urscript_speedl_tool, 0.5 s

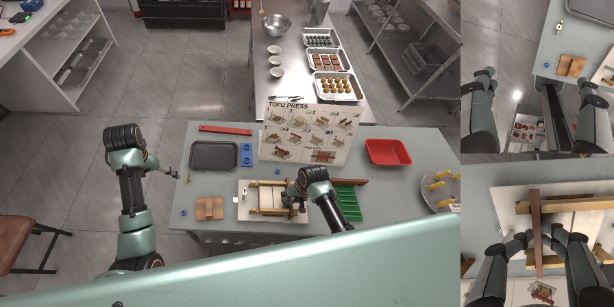R 249 804 270, -4 100 1, -100 -4 4, 6, tips 0 -12 145, 12 11 146, -12 11 147. L -259 633 288, 0 100 0, 99 0 17, 126, tips 0 75 145, 12 -74 147, -12 -74 147. Base. Camera 1689, 0 85 53, 100 0 0

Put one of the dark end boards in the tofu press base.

speedl(in_tool([-0.001, -0.001, 0.016, 0.00, 0.00, 0.00]), a=5) # right
rq_move(255) # right
set_thumb([0.000, -0.044, 0.020]) # right
set_index([0.000, 0.032, 0.014]) # right
set_middle([0.000, 0.033, 0.015]) # right
speedl(in_tool([0.000, 0.000, 0.000, 0.00, 0.00, 0.00]), a=5) # left
rq_move(0) # left
set_thumb([0.000, 0.000, 0.000]) # left
set_index([0.000, 0.000, 0.000]) # left
set_middle([0.000, 0.000, 0.000]) # left
set_base([0.000, 0.000, 0.000])
